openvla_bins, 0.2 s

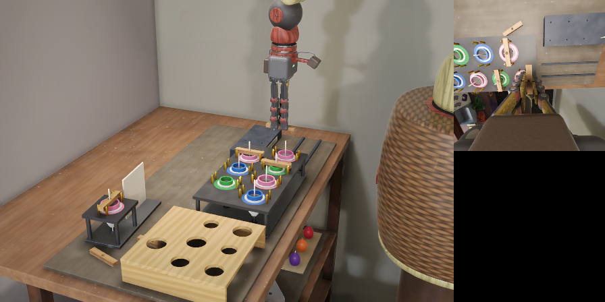R 142 -79 1417, 0 91 41, 39 -38 84, 13. Base. Camera 687, 0 -91 -41

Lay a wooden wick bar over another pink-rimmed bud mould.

132 136 122 128 128 128 14 128 128 128
